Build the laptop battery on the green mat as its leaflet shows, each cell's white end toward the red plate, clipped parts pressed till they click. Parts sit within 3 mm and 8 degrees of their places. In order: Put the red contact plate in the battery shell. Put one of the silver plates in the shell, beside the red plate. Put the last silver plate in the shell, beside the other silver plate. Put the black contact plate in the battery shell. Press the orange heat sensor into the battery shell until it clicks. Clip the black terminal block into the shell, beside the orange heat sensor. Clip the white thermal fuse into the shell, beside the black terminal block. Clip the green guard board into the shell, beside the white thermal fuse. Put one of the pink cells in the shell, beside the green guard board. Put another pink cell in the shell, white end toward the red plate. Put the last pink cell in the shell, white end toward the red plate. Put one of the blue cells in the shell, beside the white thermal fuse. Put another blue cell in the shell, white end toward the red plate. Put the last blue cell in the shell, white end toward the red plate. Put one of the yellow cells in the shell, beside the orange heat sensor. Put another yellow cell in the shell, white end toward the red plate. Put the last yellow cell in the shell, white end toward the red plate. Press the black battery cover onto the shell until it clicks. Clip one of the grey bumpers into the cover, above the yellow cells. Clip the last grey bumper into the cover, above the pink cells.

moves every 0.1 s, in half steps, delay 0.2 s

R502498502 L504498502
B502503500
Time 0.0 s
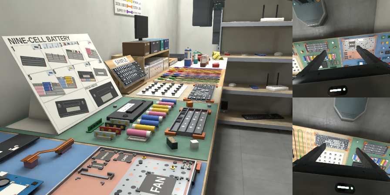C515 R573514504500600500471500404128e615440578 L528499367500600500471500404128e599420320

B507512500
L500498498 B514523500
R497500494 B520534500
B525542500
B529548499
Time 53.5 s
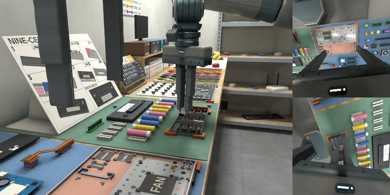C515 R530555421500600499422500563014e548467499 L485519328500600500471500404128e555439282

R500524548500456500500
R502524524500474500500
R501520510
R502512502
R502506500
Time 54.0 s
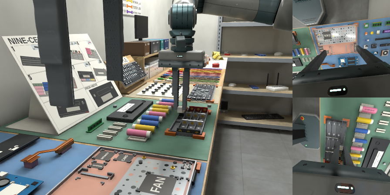C515 R529560434500600500405500533014e552472513 L485519328500600500471500404128e556440281

hold
hold
hold
R502502500500498500500
R504508500
R504514498502498500500
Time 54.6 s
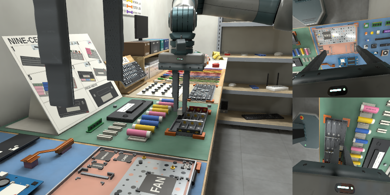C515 R529561434500600500405500532014e552472513 L485519328500600500471500404128e556440281

R504516498
R502514500
R502512502
R502512502
R502512502
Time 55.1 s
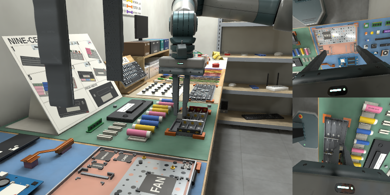C515 R529565433500600501405500532014e551474512 L485519328500600500471500404128e556440282

R502510502
R502510500
hold
hold
hold
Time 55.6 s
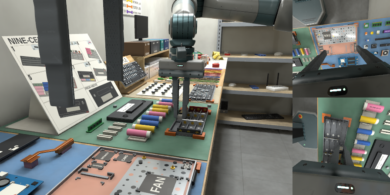C515 R529566433500600501405500532014e551475512 L485519328500600500471500404128e555440282

R502500502
R502498502498500500514
R502498502498500500506
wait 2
R504498500
hold
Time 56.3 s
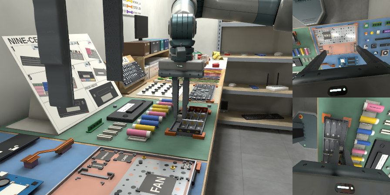C515 R529566433500600500405500532014e551476512 L485519328500600500471500404128e556440282

R502496500
R502486500
R500474500
R492456499
R478444498
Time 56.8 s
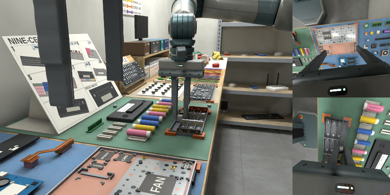C515 R529565433500600500405500532020e551475512 L485519328500600500471500404128e556440281

R445450491
R409466486
R381484481
R369494478
R366498477
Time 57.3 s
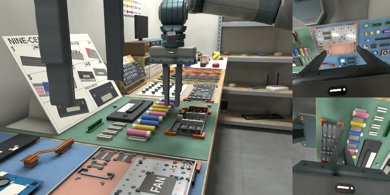C515 R520556432500600500405500532020e550471509 L485519328500600500471500404128e556440281

R366498477
R371498480500502504500
R377500481
R389502484
R401504485
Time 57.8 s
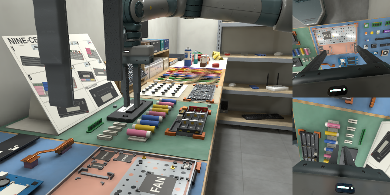C515 R489555426502600500405502532020e544477491 L485519328500600500471500404128e556440281

R421510489
R443520491
R464528495
R482526498
R496520502500500502500
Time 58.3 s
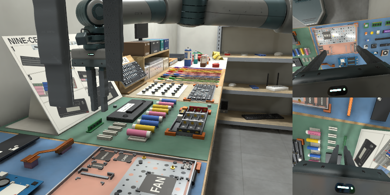C515 R468557423501600499405501532020e541485466 L485519328500600500471500404128e556439282

hold
hold
hold
hold
hold
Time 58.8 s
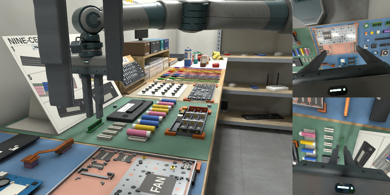C515 R465561423500600499405501532020e541488462 L485519328500600500471500404128e556439282

hold
R506498503
hold
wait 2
R504508502
R504520502502502502500
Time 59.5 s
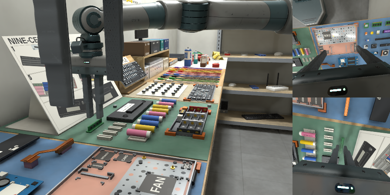C515 R465561423500600499405501532020e541488462 L485519328500600500471500404128e556439282

R504526502
R504520502
R504512502
hold
hold
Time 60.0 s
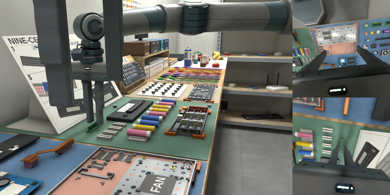C515 R465566423500600500406500533020e541490462 L485519328500600500471500404128e556439282

R504498502
R504498502500500500480
hold
hold
hold
hold
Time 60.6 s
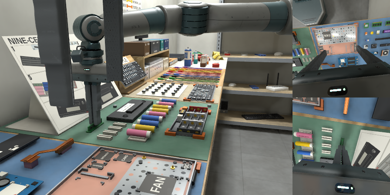C515 R465566423500600500406500533003e541491462 L485519328500600500471500404128e556439282

hold
R506486501
R506472501
R512452501
R522442502
R544450500
R566466498
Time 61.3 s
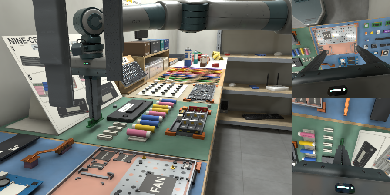C515 R466560423499600501406499533003e541486465 L485519328500600500471500404128e556439282

R585480498e505460579
R605488496e509462581
R623494495e513466582
R633498494e515476578
R633498494
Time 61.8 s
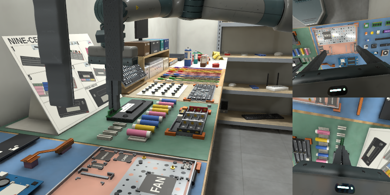C515 R486555422498600501406498533003e543476485 L485519328500600500471500404128e556439281

R633498492
R629500492
R619504493
R599510495
R573518497
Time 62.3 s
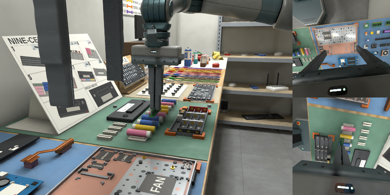C515 R512555420498600500406498533003e546471496 L485519328500600500471500404128e556439281

R546524498
R524524500
R510520501
R504512500
hold
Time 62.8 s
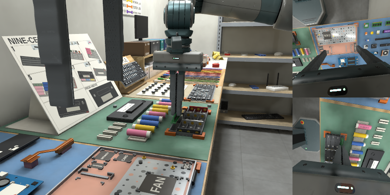C515 R524560420500600500406500533003e547472499 L485519328500600500471500404128e555439282

hold
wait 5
R500500502
R500508502
R500514502498498500500
R502516502
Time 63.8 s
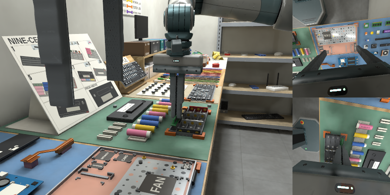C515 R524561419500600500406500533003e546473499 L485519328500600500471500404128e556439281

R502514502
R502514502500500500500
R502514502
R502514500
R502508500
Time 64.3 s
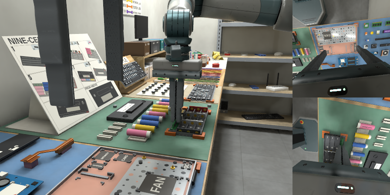C515 R524565420500600500405500532003e546476499 L485519328500600500471500404128e556439281

R502506500
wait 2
R502502500
R502500500500500500514
R502498500500500500510
hold
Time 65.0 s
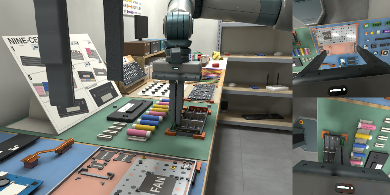C515 R524566420500600500405500533003e546477499 L485519328500600500471500404128e555439282

hold
hold
R502486502
R502474504
R497456510
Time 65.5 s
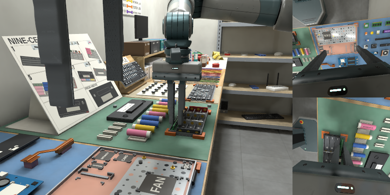C515 R524566420500600500405500533013e546476499 L485519328500600500471500404128e556439281

R492446519500500500540
R473452548500500500540
R457468574500500500540
R450488588500500500527
R452500584
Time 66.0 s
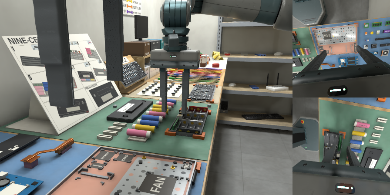C515 R521556425500600500405500532067e549471505 L485519328500600500471500404128e556439281

R464510565
R476518544
R488520523
R495518510
R500512504
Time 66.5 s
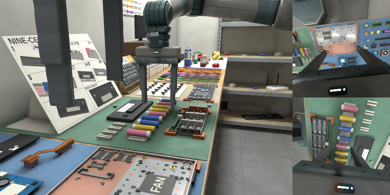C515 R512558440501600500405501532080e552475514 L485519328500600500471500404128e556440281

hold
hold
hold
R502510500500502502500
R502520500
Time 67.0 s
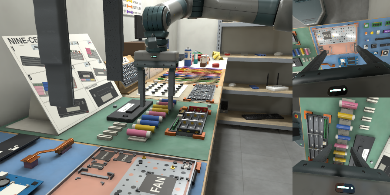C515 R511560441500600500405500532080e551476514 L485519328500600500471500404128e556439281

R502524500
R502518502
R502510502
R502504500
R502500500
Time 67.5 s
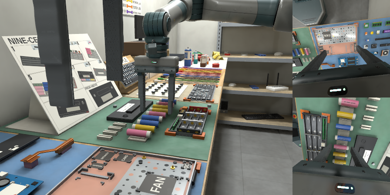C515 R511565441500600500406500533080e551478514 L485519328500600500471500404128e556439281

R502498500500500500477
hold
hold
hold
hold
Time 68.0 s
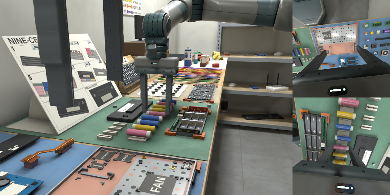C515 R511565441500600500406500533065e551478514 L485519328500600500471500404128e556439281

R502486500
R504474500500504500490
R507458495500524500500e501470492
R513452487500550500500e501452484
R527458466500576500500e497444468
R541472446500594500500e492452455
R551484430500602500500e487464445
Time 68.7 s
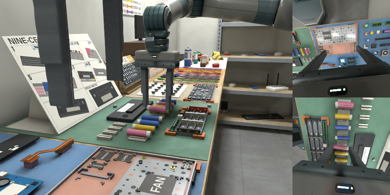C515 R512558439500600500414500551065e551470512 L485519328500600500471500404128e556440281

R557492423500606500500e486470438
R555498427500608500500e488472439
R552502433500610500500
R543508446498604500500
R532514461498590500500
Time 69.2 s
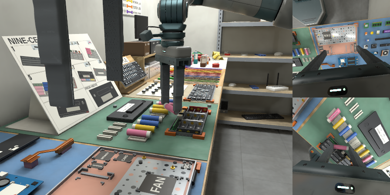C515 R523555423500600501479499598065e549462498 L485519328500600500471500404128e556440282

R520518476498564500500
R511520489500534500500
R504516496
R502510500
hold
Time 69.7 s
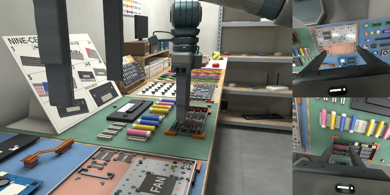C515 R529559416500600500532499595065e548461492 L485519328500600500471500404128e556439282

hold
hold
R502502502498502500500
R500508502
R500514504
R502514502500500502500
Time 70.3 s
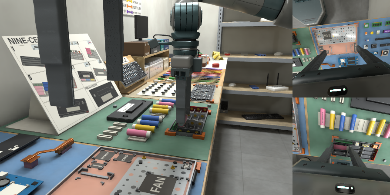C515 R528561416500600500533500594065e547462493 L485519328500600500471500404128e556440282

R504512502
R504508500
hold
hold
hold
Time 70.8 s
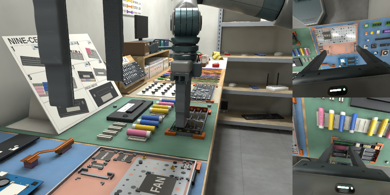C515 R528564416500600500533500594065e547464492 L485519328500600500471500404128e556440282

R502500502500500500514
R502500502500500500507
hold
R502498500
hold
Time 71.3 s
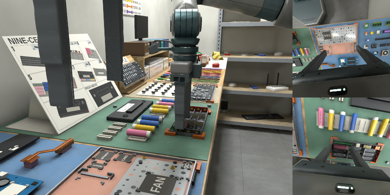C515 R528564416500600500533500594079e547464492 L485519328500600500471500404128e556440282

hold
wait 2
R502496502
R502486502
R502474500500496500500
R494460497500476500500
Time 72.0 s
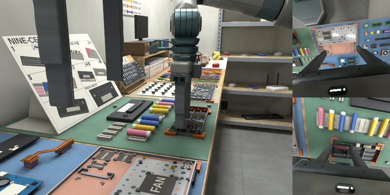C515 R528563416500600500533500594072e547463493 L485519328500600500471500404128e556440282

R481454492500450500508
R457460482500424500500e486550497
R434474472500406500500e475598488
R419490466500398500500e473606469
R411496466500396500500e479578450
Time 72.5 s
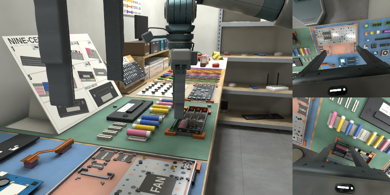C515 R521555413500600500491500600080e545469492 L485519328500600500471500404128e556439282

R415500466500396502500
R423502469500394502500
R434508472500398502500
R450514479500410502500
R467520487498430502500
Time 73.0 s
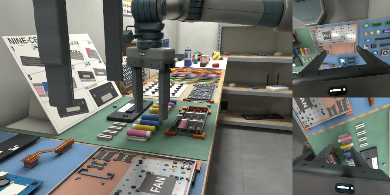C515 R504555406501600500426501567080e542480483 L485519328500600500471500404128e556439281

R484520495498460502500
R494516499
R500510500
hold
hold
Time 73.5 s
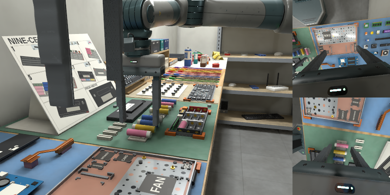C515 R498560403501600500406501533080e541485476 L485519328500600500471500404128e556439282

hold
R502510500502500502500
R502520500
R502524498
R502518500
R502510502
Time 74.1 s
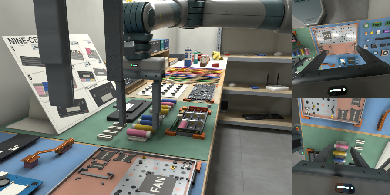C515 R498562403500600500406500533080e541487476 L485519328500600500471500404128e556439282

R502504502
hold
R502500500500500500477
hold
R504498500
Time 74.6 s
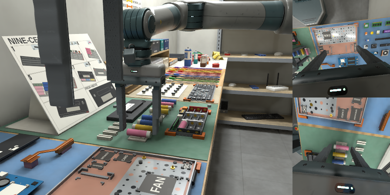C515 R497565403500600500406500533080e541488476 L485519328500600500471500404128e556439282

hold
R504496502
R502486502
R504474502500496502500
R514458505500476500500
R529448509500450500500
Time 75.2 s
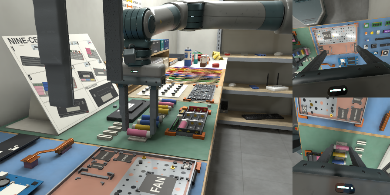C515 R498564403500600500406500533065e541487476 L485519328500600500471500404128e556439282

R559456517500420500500
R590472528500398500500
R611486536500386498500
R621494539500382498500
R615500535500382496500
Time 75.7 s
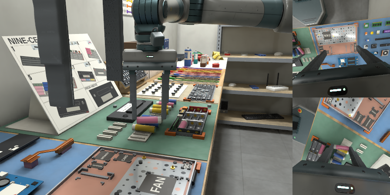C515 R509555406498600500402498480065e543482487 L485519328500600500471500404128e556439282

R602504532500384496500
R576512523502400498500
R553520517502420498500
R529522509500450498500
R514520503
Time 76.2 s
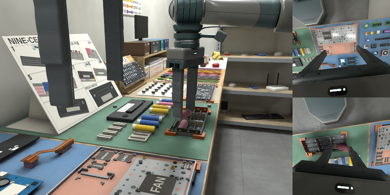C515 R531557413499600499453499412065e545484498 L485519328500600500471500404128e556439281

R506512501
R504506500
hold
hold
hold
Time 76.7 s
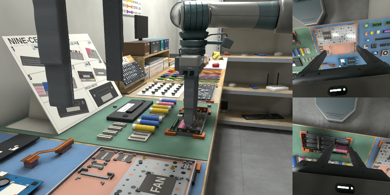C515 R533560414500600499467499406065e545486498 L485519328500600500471500404128e556439282

R504504502502500500500
R504510502
R504514500
R502514500
R502512500
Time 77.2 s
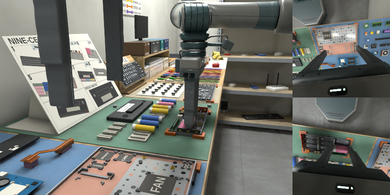C515 R534562414500600500467500406065e545486498 L485519328500600500471500404128e556439282

R502508502
R502504500
hold
hold
R504500502500500502514
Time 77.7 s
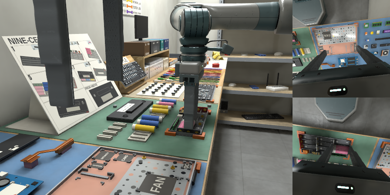C515 R534564414500600500467500406065e544488498 L485519328500600500471500404128e556439282

R504498502500500502507
hold
R502486502
R502474504500504500500
R499458516500520500500
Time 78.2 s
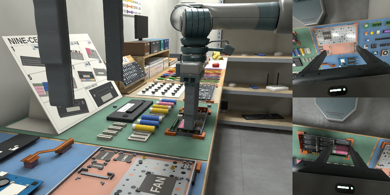C515 R534564414499600500467500406072e545488498 L485519328500600500471500404128e556439282

R495450536500542500508
R483460571500564500500
R476476604500582500500e532480587
R472490628500592500500e543488604
R471494638500594500500e550490607
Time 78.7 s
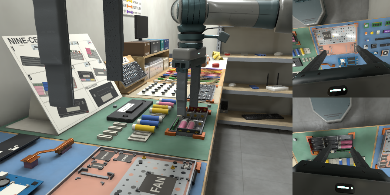C515 R531556425499600500436500423080e548482508 L485519328500600500471500404128e555439282

R471498640500594500500
R469498638500594500500
R472500626500594500500
R476504610500592500500
R482512585502580500500
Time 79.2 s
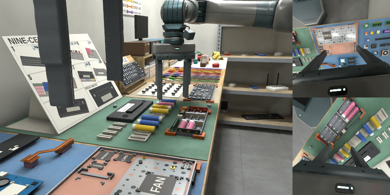C515 R523555456500600500401500488080e561481532 L485519328500600500471500404128e556440281

R488518559502564500500
R495522532502538500500
R499520514500518500500
R502512504
R502504502
